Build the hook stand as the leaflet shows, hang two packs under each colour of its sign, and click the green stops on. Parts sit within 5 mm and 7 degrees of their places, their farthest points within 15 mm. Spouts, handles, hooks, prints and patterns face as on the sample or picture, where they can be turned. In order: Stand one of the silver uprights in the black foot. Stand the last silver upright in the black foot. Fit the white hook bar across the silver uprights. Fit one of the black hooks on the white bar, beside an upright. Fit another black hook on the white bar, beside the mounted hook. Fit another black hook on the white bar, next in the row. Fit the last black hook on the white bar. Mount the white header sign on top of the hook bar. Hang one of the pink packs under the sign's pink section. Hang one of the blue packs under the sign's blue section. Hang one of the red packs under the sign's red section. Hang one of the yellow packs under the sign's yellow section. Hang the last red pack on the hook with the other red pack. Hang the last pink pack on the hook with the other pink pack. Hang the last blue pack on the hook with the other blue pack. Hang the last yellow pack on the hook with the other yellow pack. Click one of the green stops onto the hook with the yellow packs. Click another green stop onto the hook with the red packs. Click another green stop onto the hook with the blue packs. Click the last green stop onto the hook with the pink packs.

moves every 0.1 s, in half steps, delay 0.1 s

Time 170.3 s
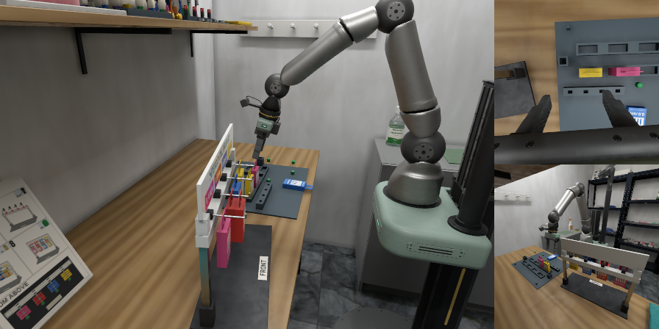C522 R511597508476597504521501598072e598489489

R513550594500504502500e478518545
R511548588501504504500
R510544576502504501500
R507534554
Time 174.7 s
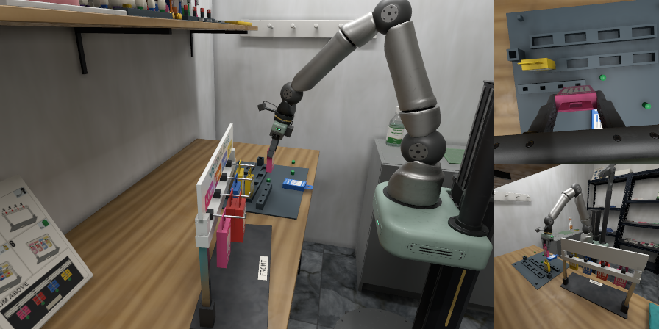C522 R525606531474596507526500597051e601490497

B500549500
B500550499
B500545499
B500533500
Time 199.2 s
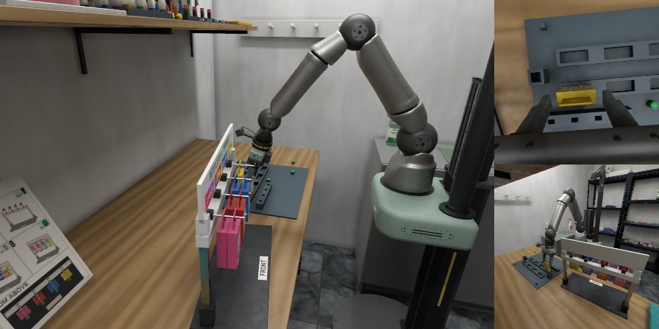C522 R506625517474596508526499596072e581501504

R498510500
hold
hold
R500498500500500500477
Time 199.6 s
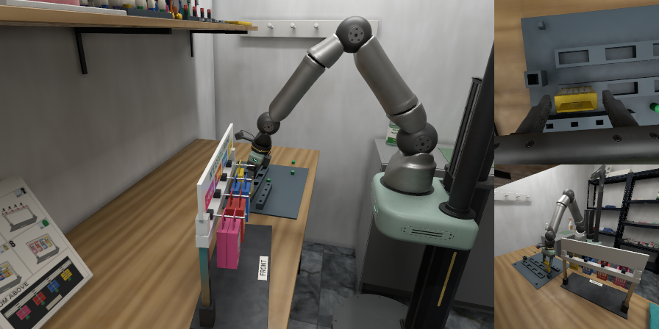C522 R505628517474596508527500596072e578503504

hold
R500500500
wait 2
R500500500500500500496
R500498500
R500488500
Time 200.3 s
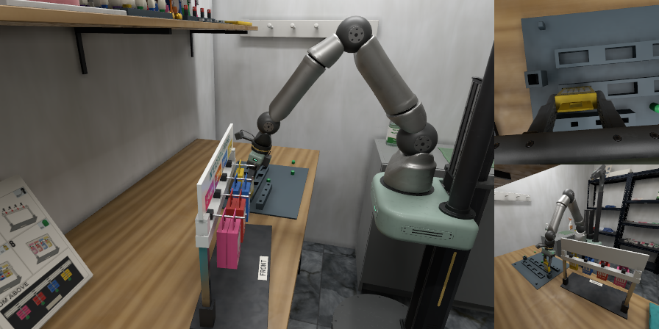C522 R505628517474596508527500596051e578503504

R501474498
R506464484500498500500
R512456466
R523450443500496498500
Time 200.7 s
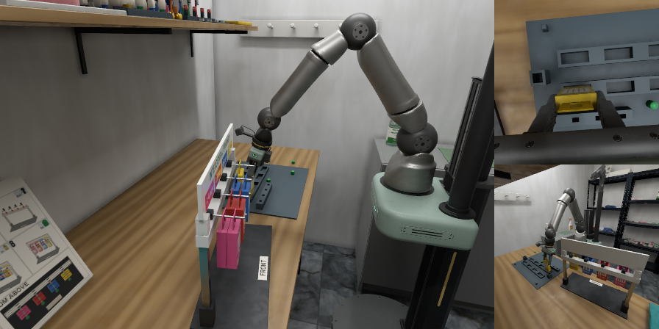C522 R505623516474596507526500597051e582500503

R529448425
R532450414502496500500
R533450409502494500500
R533452409
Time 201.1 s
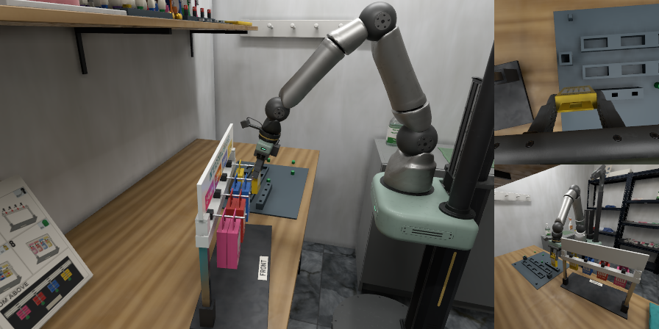C522 R511612501474596507523499597051e593493495

R531454410500496498500
R531456408500496498500
R527456407500494500500
R515458404500494500500
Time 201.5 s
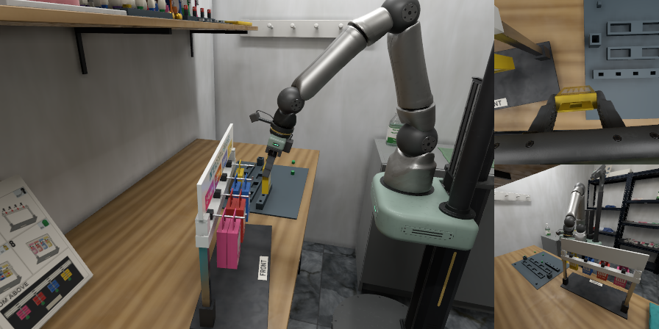C522 R519601480474596507520499598051e604489489

R501462405500492500500
R480470412498490500500
R464478429498490500500
R460488454498492500500
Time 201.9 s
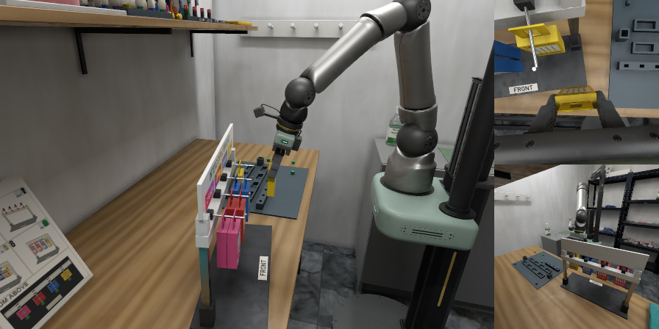C522 R519593460474596505514499599051e606488485

R470496479498494500500
R484500496
hold
hold
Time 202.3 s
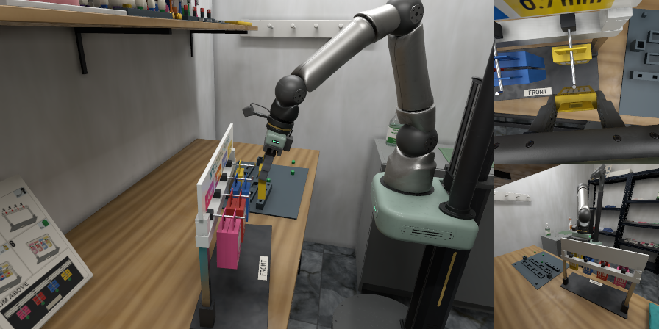C522 R513591454474596503510500600051e601491483

hold
R490506500
R480512501
R466514504500500498500
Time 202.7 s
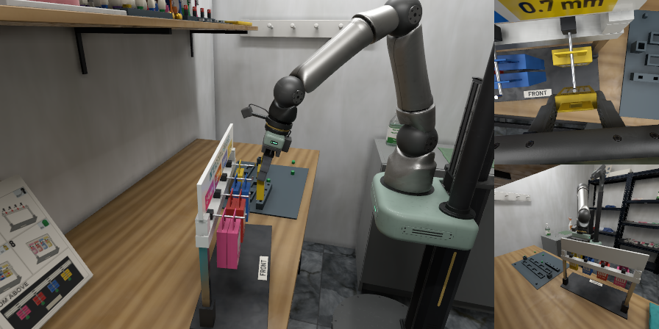C522 R512592454473596503510500600051e600491482

R460510506
R462510503
R474512502500500500513
R488510501
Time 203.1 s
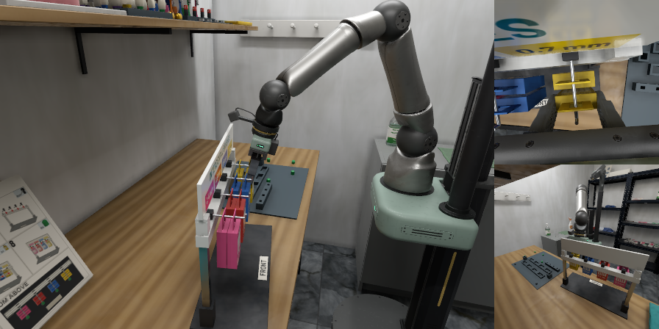C522 R504595455475597503510500600051e593494481

hold
hold
R502498500
R504488499
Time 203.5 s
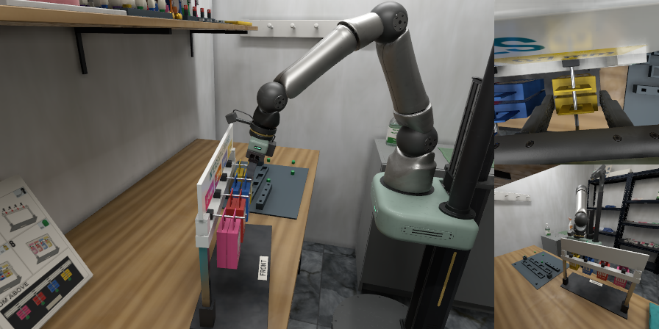C522 R503596455475597503510500600064e592495481

R508474500
R513452501
R517434504
R523428511
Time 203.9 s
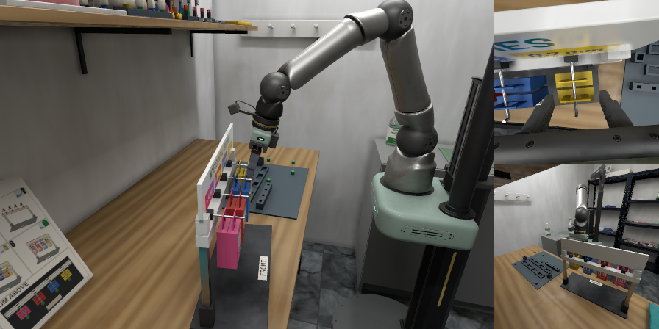C522 R505588455474597503510500600064e595493482

R526432522501500498500
R527450543501498494500
R524472562500498492500
R520500580500498490500
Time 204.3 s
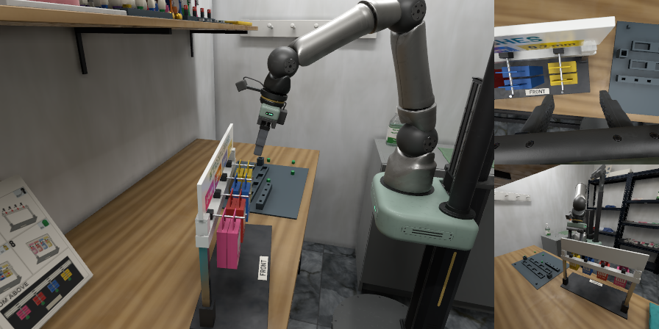C522 R510575462477597503509499600064e604489486

R518522590500496490472
R515538593501496489500
R512546592501496489500
R509552588500496490500
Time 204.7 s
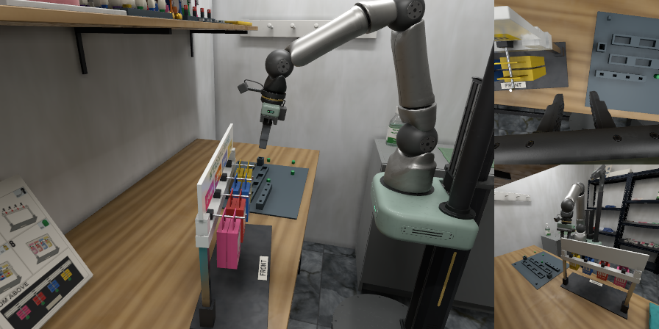C522 R514581481484599502506498600036e606488492

R509556586500498490500
R509558586500498490500
R506558585500496490500
R508558584501496487500
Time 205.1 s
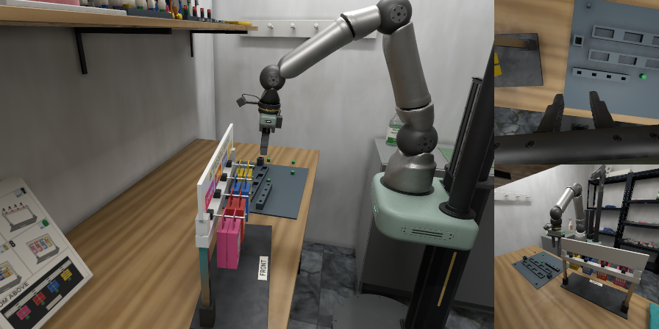C522 R516593501492600501503499600036e600490496

R512558583501498487500
R517558584501498494500
R521558585500498498500
R521558584
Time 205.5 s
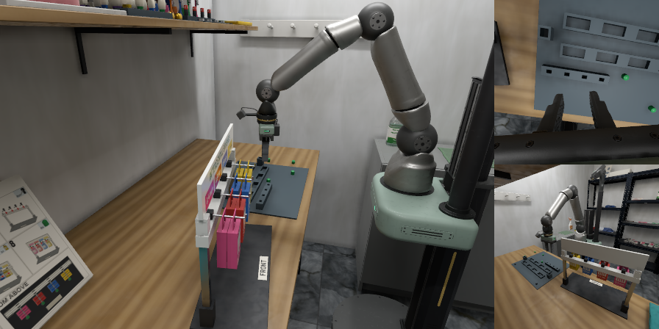C522 R519606519499600501501499600036e592494502

R516558583
R516560581498500499500
R515560579
R514558573
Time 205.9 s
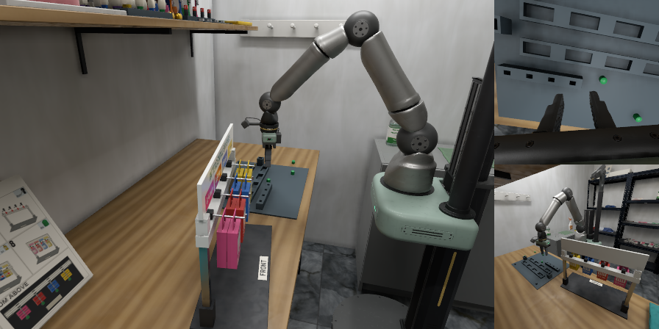C522 R522619537500600500501500600036e586499512

R513552561
R508540541
R504526524
R502512508
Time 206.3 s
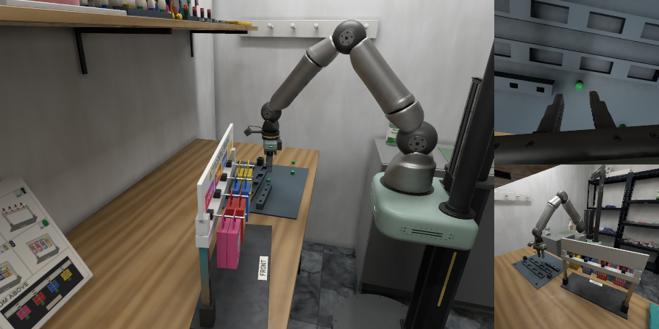C522 R525629549500600500501500600036e580505520

hold
R500500500
hold
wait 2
R500512500
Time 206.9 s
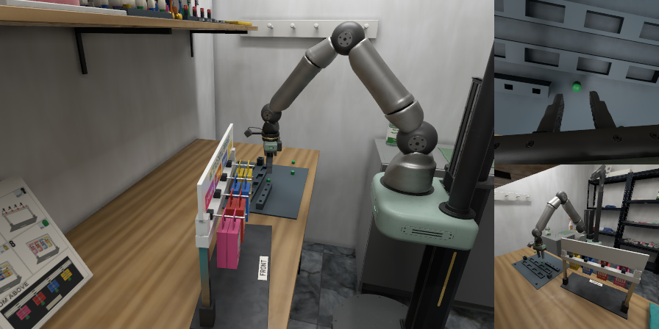C522 R525630550500600500501500600036e580506521

R500526500
R498542500
R498552500
R500546500
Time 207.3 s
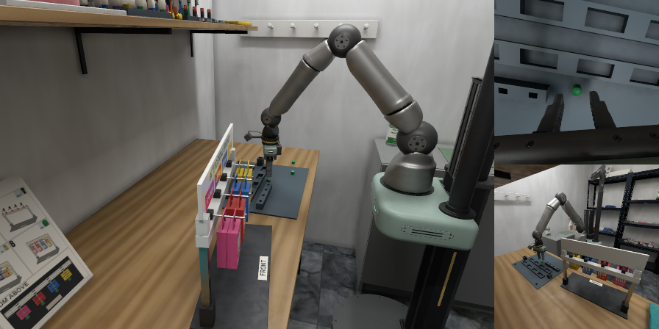C522 R525636550500600500501500600036e577508522

R500530500
R500514500
hold
hold
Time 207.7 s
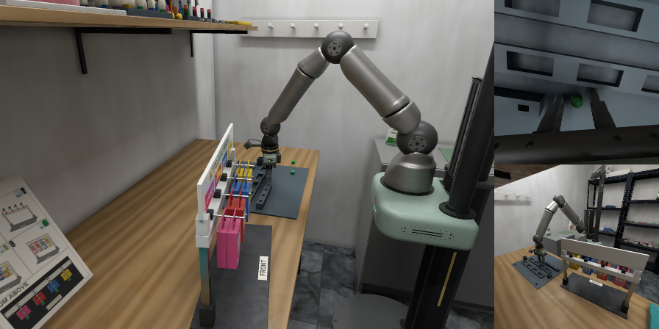C522 R525643550500600500501500600036e573512524

R502500501500500500464
hold
R500500500
hold
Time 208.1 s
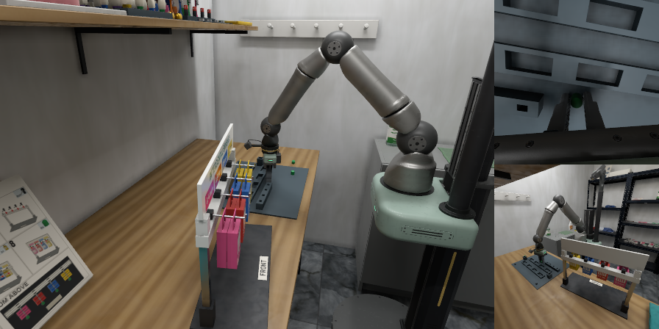C522 R525643550500600500501500600015e573512524

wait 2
R500498500
R500488500
R499472496
R498450482
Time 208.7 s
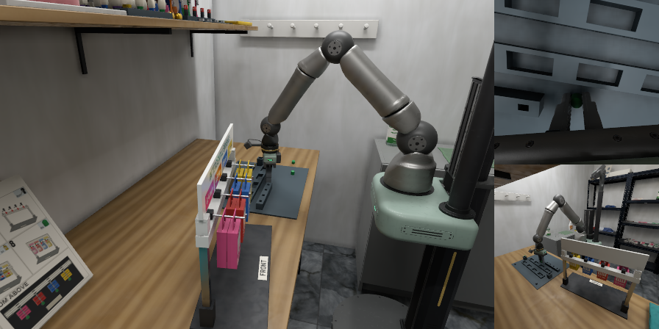C522 R525642550500600500501500600015e574512524

R493432465
R488424443
R487426429
R486432419500502500500
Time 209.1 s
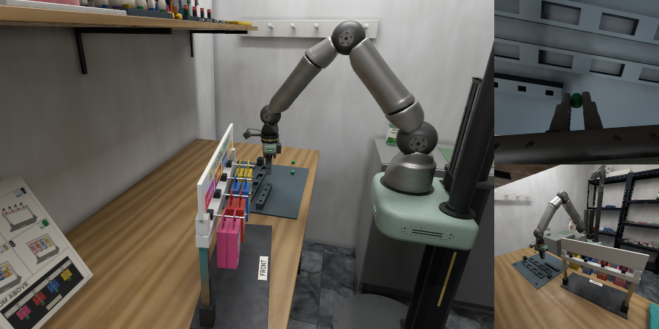C522 R524631544499600500501500600015e580504517

R485436415
R483436414
R483436416502500500500
R486434417502502501500
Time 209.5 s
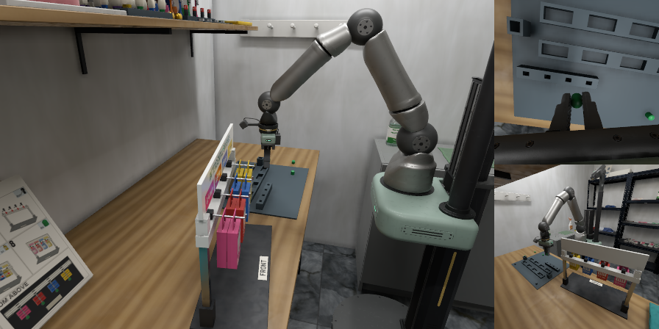C522 R521616527499600501502499600015e587497506

R486430419
R487426423498502500500
R485428423498502500500
R486432419500504502500
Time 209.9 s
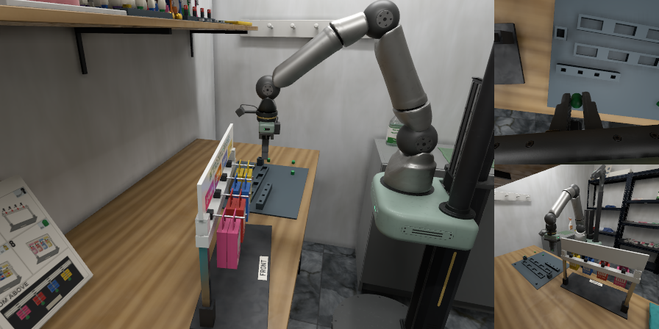C522 R517600508498600502503498600015e595492499

R487440413500504502500
R485450407
R484460403499502502500
R483470399
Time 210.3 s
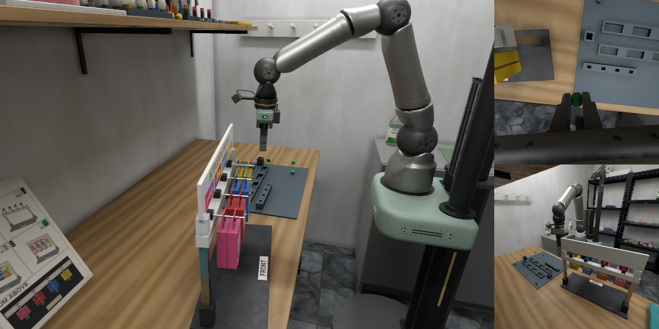C522 R514585487497600502506499600015e599491493

R485476397500502502500
R482482395
R484484395499502502500
R482486395
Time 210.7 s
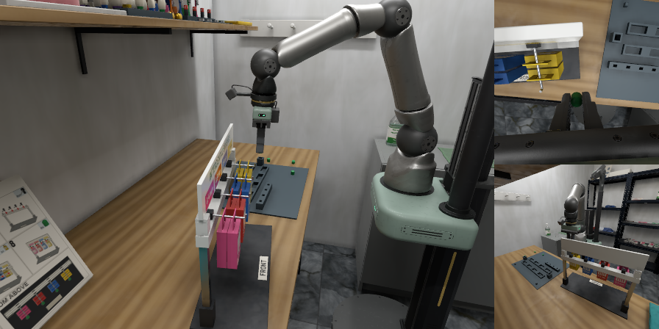C522 R511579467496600502507498600015e596492487

R485490397499502502500
R484496401
R487500413499502502500
R491504438
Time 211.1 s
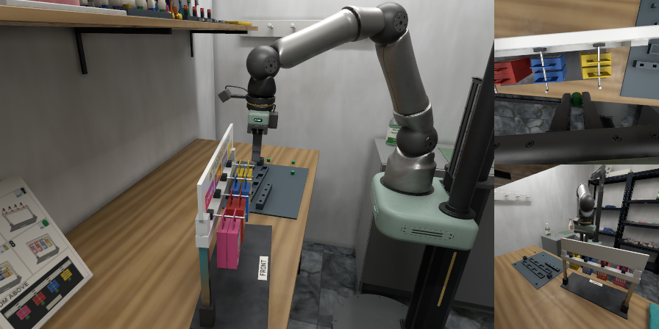C522 R508577442495600501509499600015e590497478

R495506464
R496504484
hold
hold
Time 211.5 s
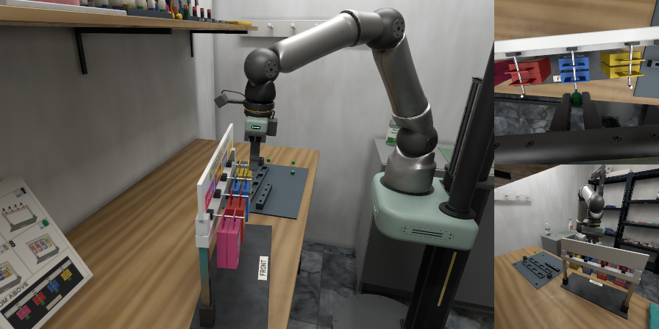C522 R506577432494600501509500600015e587499474

hold
R500500500
R500502500
R498516500501502498500
R498530500501502496500
R498530500
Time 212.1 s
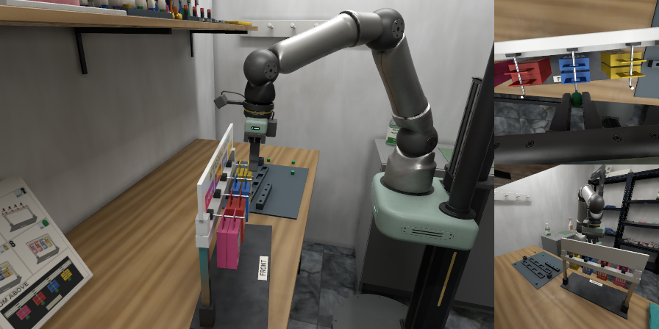C522 R506579432495600501510500600015e587500474

R500522502
R500518500500500508500
R500522500502500516500
R500516500501500514500
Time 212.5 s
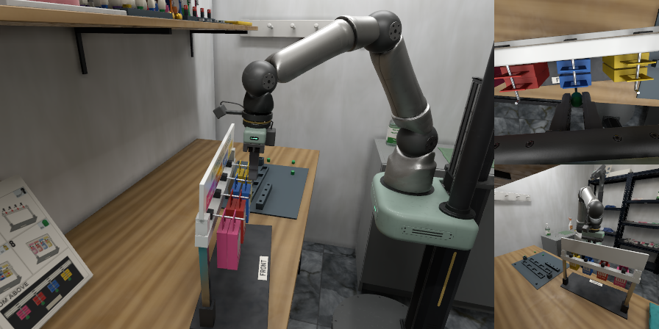C522 R506584432495600501510500599015e586500473

R500508500
hold
hold
R498496500
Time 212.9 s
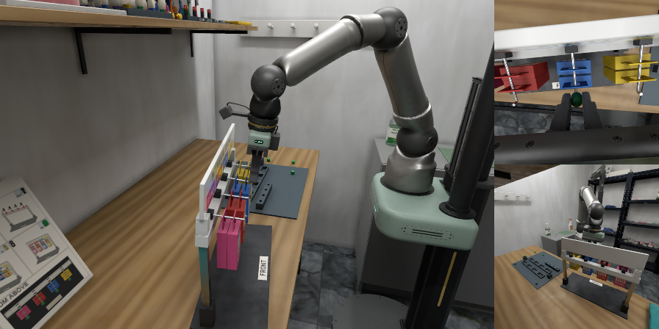C522 R506585432488599501510500599015e588499473

R498486500
R498474500
R500464500
R500466500
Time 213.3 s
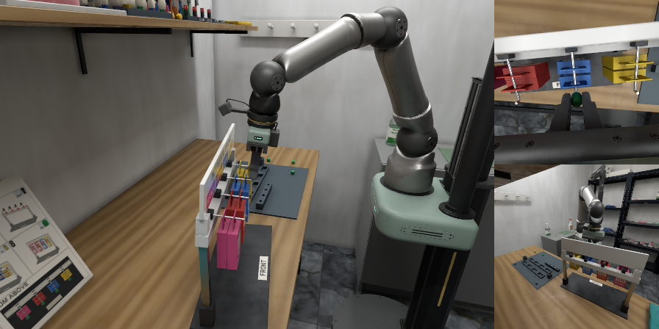C522 R506582432488599502510500599015e589498474

R500476500
R500486500
hold
hold
